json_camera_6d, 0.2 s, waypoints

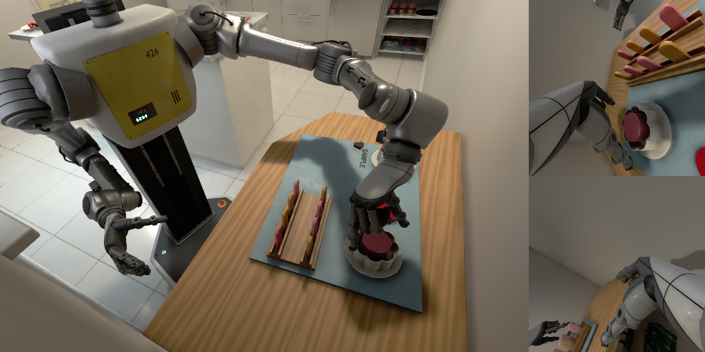R -261 149 605, 99 0 -17, -11 76 -64, 104, tips 9 -10 133, 25 112 135, 7 113 135, -11 113 131. L 226 112 525, 27 91 31, 90 -35 25, 73, tips 9 10 133, 16 -112 134, 7 -47 80, -11 -44 71. Base. Camera 1420, -9 -69 -72
{"right": {"position": [-0.261, 0.149, 0.605], "rotation": [-0.132, -0.645, -0.752, -0.108, 0.764, -0.636], "gripper": 0.104, "thumb": [0.009, -0.010, 0.133], "index": [0.025, 0.112, 0.135], "middle": [0.007, 0.113, 0.135], "ring": [-0.011, 0.113, 0.131]}, "left": {"position": [0.226, 0.112, 0.525], "rotation": [-0.332, -0.211, 0.919, 0.905, -0.347, 0.247], "gripper": 0.073, "thumb": [0.009, 0.010, 0.133], "index": [0.016, -0.112, 0.134], "middle": [0.007, -0.047, 0.080], "ring": [-0.011, -0.044, 0.071]}, "base": [0.000, 0.000, 0.000]}

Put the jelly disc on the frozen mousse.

{"right": {"position": [-0.261, 0.149, 0.605], "rotation": [-0.132, -0.645, -0.752, -0.108, 0.764, -0.636], "gripper": 0.104, "thumb": [0.009, -0.010, 0.133], "index": [0.025, 0.112, 0.135], "middle": [0.007, 0.113, 0.135], "ring": [-0.011, 0.113, 0.131]}, "left": {"position": [0.229, 0.099, 0.519], "rotation": [-0.372, -0.231, 0.899, 0.890, -0.364, 0.275], "gripper": 0.063, "thumb": [0.010, 0.001, 0.134], "index": [0.016, -0.105, 0.135], "middle": [0.007, -0.047, 0.079], "ring": [-0.011, -0.044, 0.072]}, "base": [0.000, 0.000, 0.000]}
